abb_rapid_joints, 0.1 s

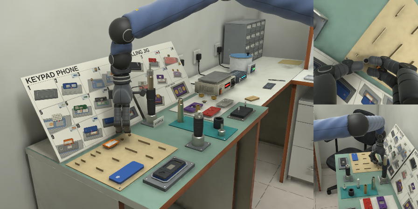R joints 107 33 -120 94 -67 16 36, 822 -200 35, -3 6 -100, -42 91 7, 8, tips 0 -16 158, 15 15 160, -15 13 159. Torso joints 567. Camera 268 653 508, 41 -84 -35, -90 -43 -3
MoveAbsJ [107.5,32.7,-120.1,93.9,-66.6,16.1,35.5], vmax, fine, tool0;
g_MoveTo 7.6;
Set_thumb [0.0,-15.8,158.0];
Set_index [15.2,15.2,159.9];
Set_middle [-15.2,13.4,159.5];
Set_torso [566.6];

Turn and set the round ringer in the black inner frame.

MoveAbsJ [108.8,32.2,-118.8,99.1,-67.7,15.5,35.3], vmax, fine, tool0;
g_MoveTo 6.1;
Set_thumb [0.0,-15.5,157.6];
Set_index [15.2,13.7,159.8];
Set_middle [-15.2,13.5,159.8];
